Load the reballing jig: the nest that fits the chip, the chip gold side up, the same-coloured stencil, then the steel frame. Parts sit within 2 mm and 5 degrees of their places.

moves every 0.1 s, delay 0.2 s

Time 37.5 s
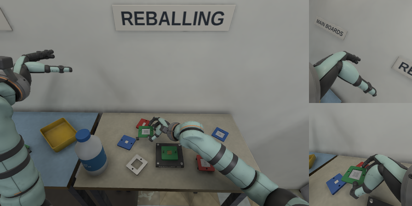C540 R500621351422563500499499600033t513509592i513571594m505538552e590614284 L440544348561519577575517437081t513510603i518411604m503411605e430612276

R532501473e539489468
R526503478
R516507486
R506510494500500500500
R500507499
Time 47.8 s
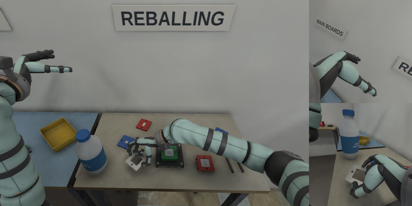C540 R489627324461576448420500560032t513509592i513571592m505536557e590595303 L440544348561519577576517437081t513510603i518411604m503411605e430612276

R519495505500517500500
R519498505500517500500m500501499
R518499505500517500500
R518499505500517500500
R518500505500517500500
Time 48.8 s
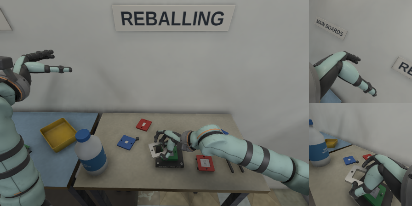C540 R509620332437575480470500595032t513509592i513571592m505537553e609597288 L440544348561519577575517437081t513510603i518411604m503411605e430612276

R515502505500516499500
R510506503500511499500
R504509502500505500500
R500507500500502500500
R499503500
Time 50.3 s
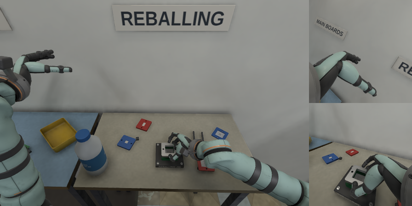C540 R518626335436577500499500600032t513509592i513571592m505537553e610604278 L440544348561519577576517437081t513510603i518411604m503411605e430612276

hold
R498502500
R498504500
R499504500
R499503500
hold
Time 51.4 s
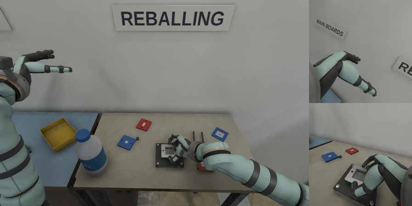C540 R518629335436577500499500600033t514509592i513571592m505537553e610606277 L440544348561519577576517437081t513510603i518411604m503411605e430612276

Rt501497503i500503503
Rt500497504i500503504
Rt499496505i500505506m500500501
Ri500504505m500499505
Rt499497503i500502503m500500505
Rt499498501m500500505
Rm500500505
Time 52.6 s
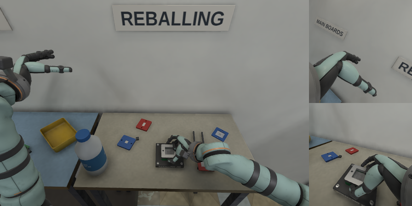C540 R518628335436577500499500600042t513502599i513577600m505537562e610606277 L440544348561519577576517437081t513510603i518411604m503411605e430612276

R509467498
R522469493
R534473490
R537477489
R533481489
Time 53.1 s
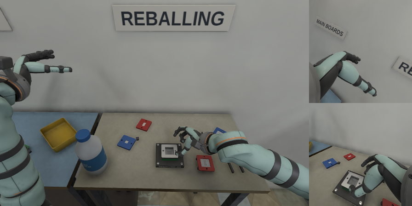C540 R526614333436577500500500600042t513502599i513577599m505537562e616597279 L440544348561519577576517437081t513510603i518411604m503411605e430612276

R523487492
R513492496
R505496499
hold
hold
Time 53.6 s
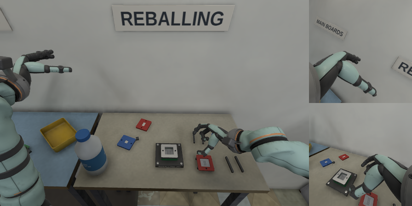C540 R540606329436577500499500600042t513502599i513577599m505537562e630580269 L440544348561519577576517437081t513510603i518411604m503411605e430612276

hold
hold
hold
R497500501
hold
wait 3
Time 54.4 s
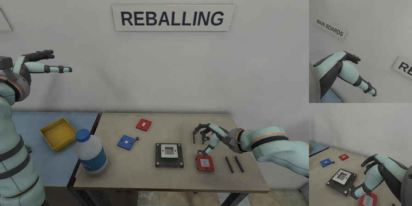C540 R540606329436577500499500600042t513502599i513577599m505537562e631580269 L440544348561519577576517437081t513510603i518411604m503411605e430612276

hold
hold
hold
hold
hold
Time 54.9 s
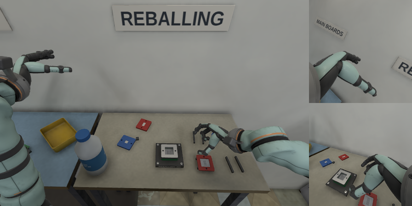C540 R540606329436577500499500600042t513502599i513577599m505537562e631580269 L440544348561519577576517437081t513510603i518411604m503411605e430612276

hold
hold
hold
hold
hold
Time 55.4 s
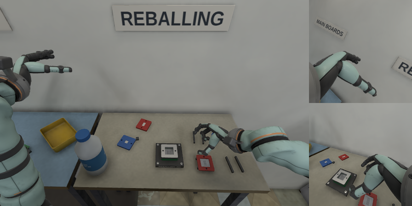C540 R540606329436577500499500600042t513502599i513577599m505537562e631580269 L440544348561519577576517437081t513510603i518411604m503411605e430612276

done
